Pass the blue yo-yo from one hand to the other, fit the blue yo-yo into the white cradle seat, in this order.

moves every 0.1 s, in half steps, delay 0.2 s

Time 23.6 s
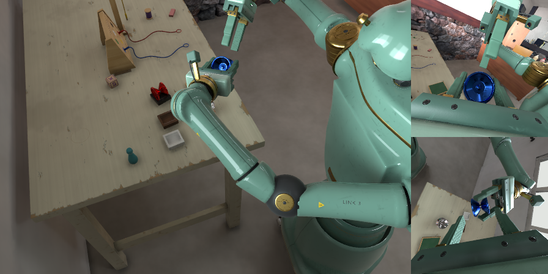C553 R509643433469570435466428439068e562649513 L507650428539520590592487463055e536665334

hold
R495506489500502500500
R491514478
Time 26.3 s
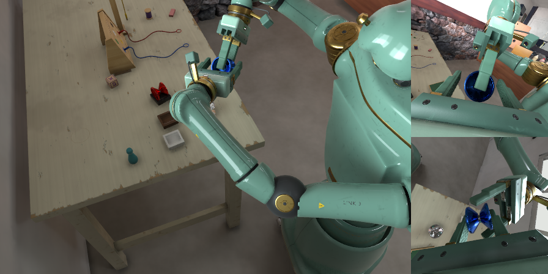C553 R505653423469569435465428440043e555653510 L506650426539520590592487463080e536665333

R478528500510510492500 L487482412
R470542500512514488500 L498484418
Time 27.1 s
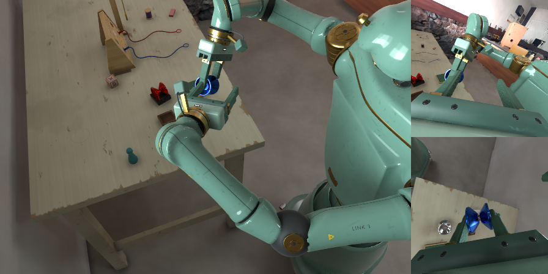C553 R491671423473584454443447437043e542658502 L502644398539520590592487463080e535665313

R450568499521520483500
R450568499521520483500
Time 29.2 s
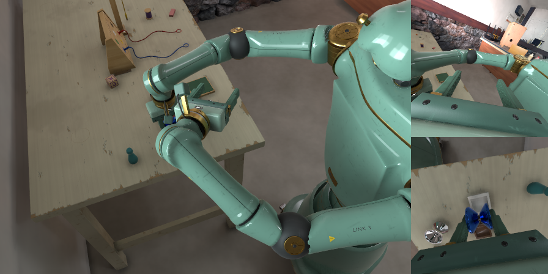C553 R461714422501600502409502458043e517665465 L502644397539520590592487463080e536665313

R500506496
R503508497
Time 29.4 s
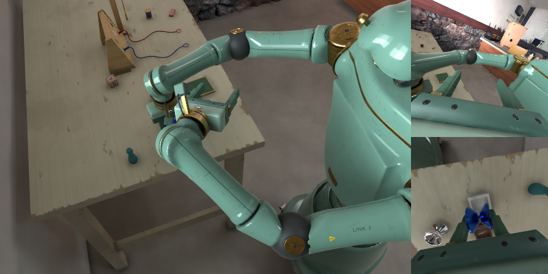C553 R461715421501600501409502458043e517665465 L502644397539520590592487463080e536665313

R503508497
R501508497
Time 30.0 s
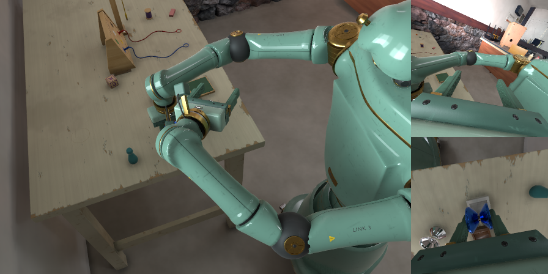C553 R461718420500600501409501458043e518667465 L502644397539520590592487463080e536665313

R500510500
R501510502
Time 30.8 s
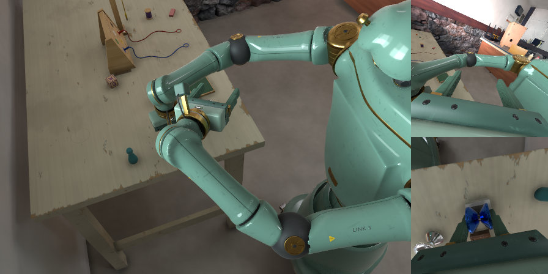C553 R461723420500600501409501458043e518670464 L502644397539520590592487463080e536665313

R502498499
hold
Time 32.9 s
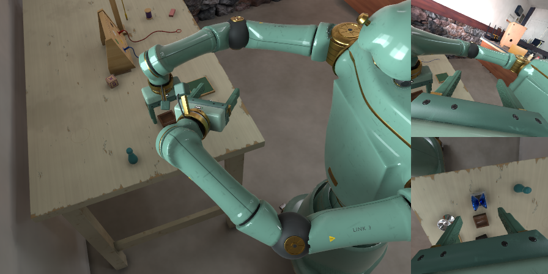C553 R462696420500600501409500458080e516655465 L502644397539520590592487463080e536665313

hold
R500498500
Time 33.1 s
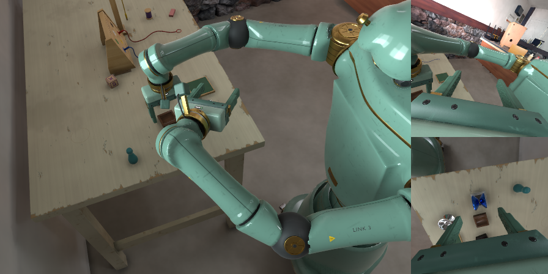C553 R462695419500600501409500458080e516654465 L502644397539520590592487463080e535665313

hold
hold
hold
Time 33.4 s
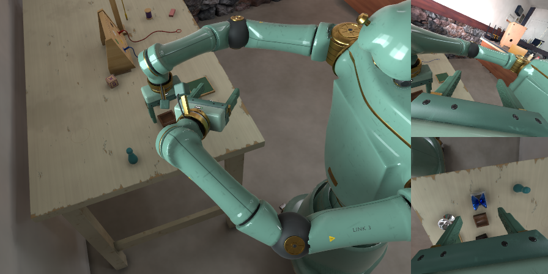C553 R461695419500600501409501458080e516654465 L502644397539520590592487463080e536665313

hold
hold
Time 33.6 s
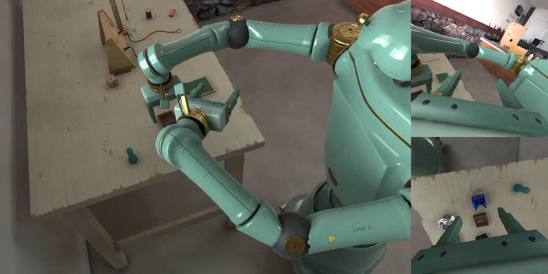C553 R461695419500600501409501458080e516654465 L502644397539520590592487463080e536665313

hold
hold
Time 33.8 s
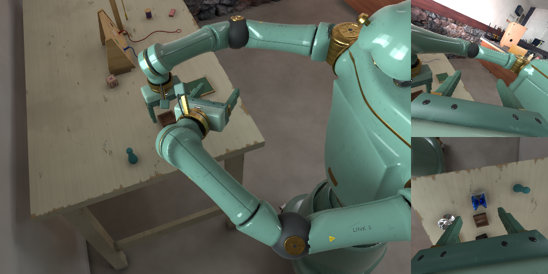C553 R461695419500600501409501458080e516654465 L502644397539520590592487463080e536665313

hold
hold
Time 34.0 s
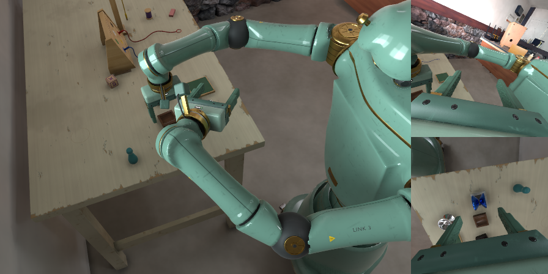C553 R461695419500600501409501458080e516654465 L502644397539520590592487463080e536665313

done
